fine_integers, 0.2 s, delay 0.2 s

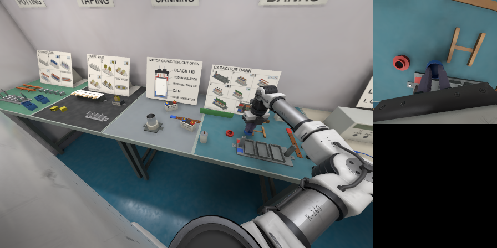R 837 -17 50, 0 -1 -100, 61 -79 1, 17. Base. Camera 243 41 536, 64 37 -67, 50 -87 0
83683,-1735,4978,29647,10125,-2,1689,0,0,0

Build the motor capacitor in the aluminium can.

80486,5541,10925,29451,10651,30,1925,1,4,1
